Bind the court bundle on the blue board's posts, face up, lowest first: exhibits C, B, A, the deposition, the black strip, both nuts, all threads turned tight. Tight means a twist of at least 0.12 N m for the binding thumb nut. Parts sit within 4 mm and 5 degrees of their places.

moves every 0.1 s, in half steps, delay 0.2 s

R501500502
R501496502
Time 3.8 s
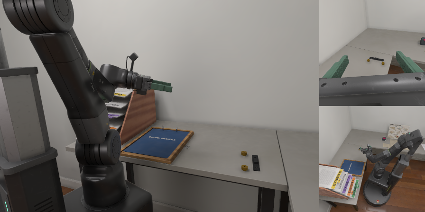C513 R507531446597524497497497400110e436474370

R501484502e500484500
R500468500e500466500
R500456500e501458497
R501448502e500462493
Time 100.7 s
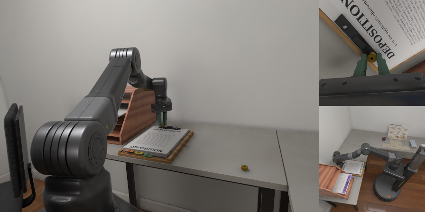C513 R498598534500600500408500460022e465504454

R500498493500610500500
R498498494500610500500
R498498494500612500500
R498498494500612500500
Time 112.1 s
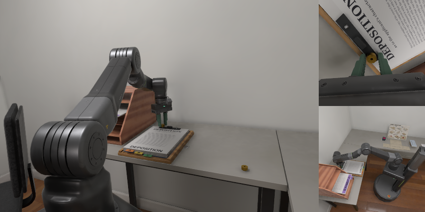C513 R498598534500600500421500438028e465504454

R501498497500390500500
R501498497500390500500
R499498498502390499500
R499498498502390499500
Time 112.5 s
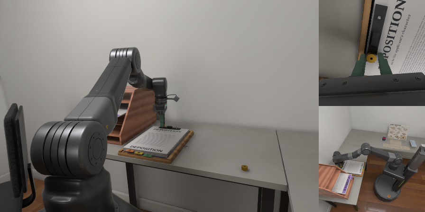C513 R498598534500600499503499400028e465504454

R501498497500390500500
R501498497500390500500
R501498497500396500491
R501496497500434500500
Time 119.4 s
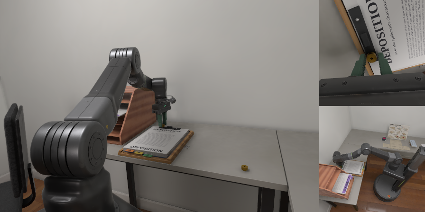C513 R498598534500600500444500417028e465504454

R499498498500390500500
R499498498500390500500
R501496497500390500500
R501496497500390500500
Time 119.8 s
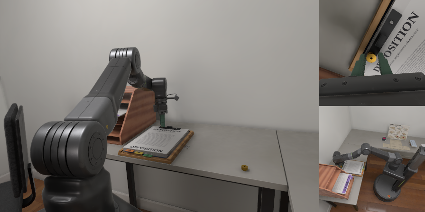C513 R498598534500600500533500406028e465504454

R501498497501396502490
R501498497501434502500
R501498497500476500500
hold
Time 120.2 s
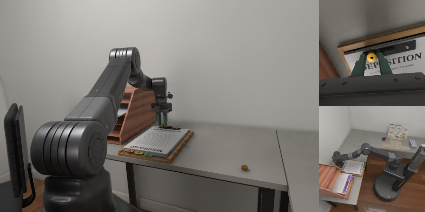C513 R498598534500600500587500450028e465504454

hold
hold
hold
R501498497500500500496
hold
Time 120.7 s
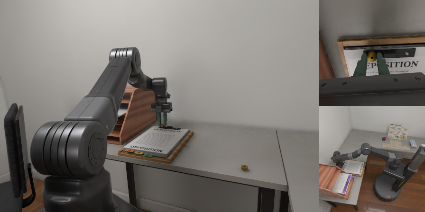C513 R498598534500600500592500460021e465504454

hold
R501498497500546500500
R501498497500592500500
R501498497500608500500
R501498497500610500500
R501498497500612500500
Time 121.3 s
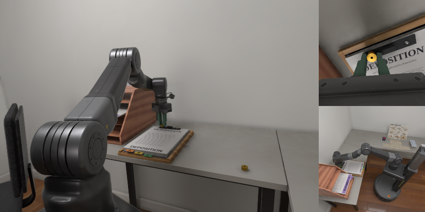C513 R498598534500600500558500418021e465504454

R499498496500610500500
R499498496500610500500
R499498496500610500500
R501498494500610500500
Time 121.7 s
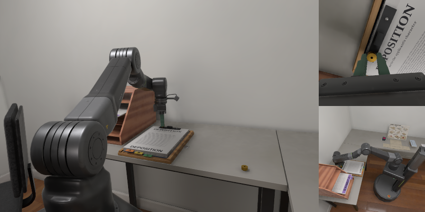C513 R498598534500600500478500402021e465504454

R501498494500610500500
R501498494500610500500
R500498493500612500500
R500498493500612500500
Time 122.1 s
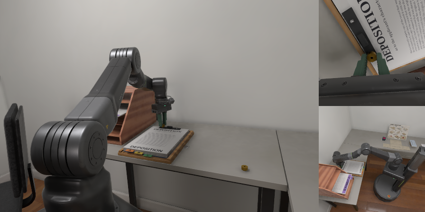C513 R498598534500600500413500450021e465504454

R498498494500610500500
R498498494500610500500
R498498494498610501500
R498498494498610501500
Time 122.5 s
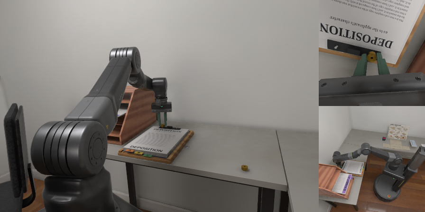C513 R498598534500600501402500521021e465504454

R498498494498610501500
R498498494498610501500
R498498494500610500500
R498498494500610500500
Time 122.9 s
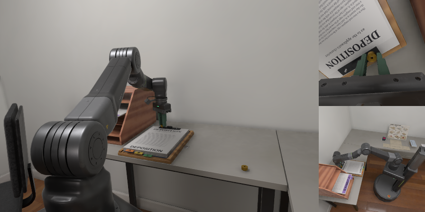C513 R498598534501600500450500587021e465504454

R498498494501610502500
R498498494501610502500
R498498497501610502500
R498498497500610500500
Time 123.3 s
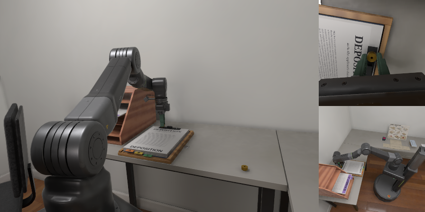C513 R498598534501600500531500595021e465504454

R498498497500612500500
R498498497501612502500
R498498497500602500510
R501498497500564500507
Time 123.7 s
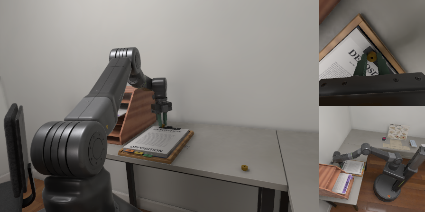C513 R498598534500600500591500541021e465504454

R501498497500524500500
hold
hold
hold
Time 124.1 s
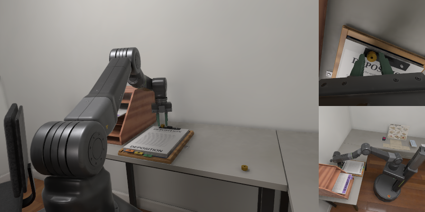C513 R498598534500600499600500502028e465504454

hold
hold
R499498498501454502500
R499498498501408502500
R501498497502392499500
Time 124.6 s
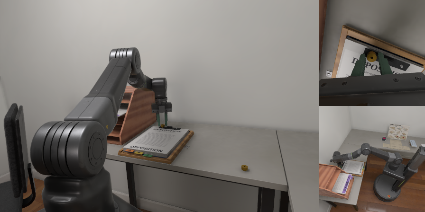C513 R498598534500600500599500516028e465504454

R501498497502390499500
R499496496500390500500
R501496497500390500500
R501498497500390500500
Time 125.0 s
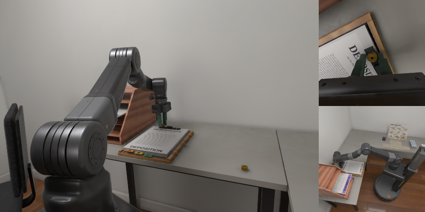C513 R498598534500600500563500577028e465504454

R499498498500390500500
R499498498500390500500
R501498497500390500500
R501498497500390500500
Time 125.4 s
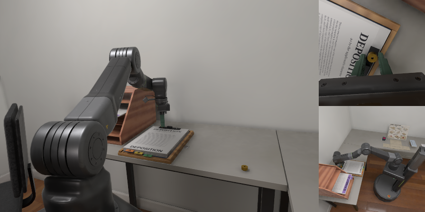C513 R498598534500600500486500599028e465504454

R501498497500390500500
R501498497500390500500
R501498497500390500500
R501496497500390500500
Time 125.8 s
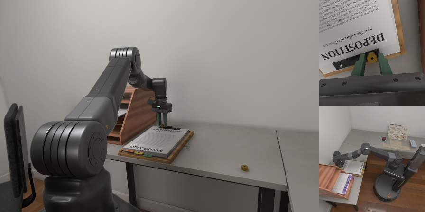C513 R498598534500600500417500556028e465504454

R499496498500390500500
R499498498500390500500
R499498496500390500500
R501498497502390499500
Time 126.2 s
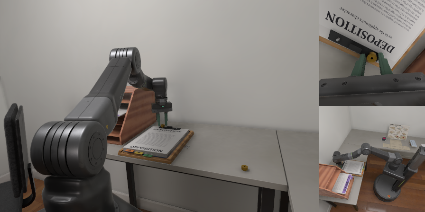C513 R498598534500600500406500466028e465504454

R501498497502390499500
R501498497500390500500
R501496497500390500500
R501498497500390500500
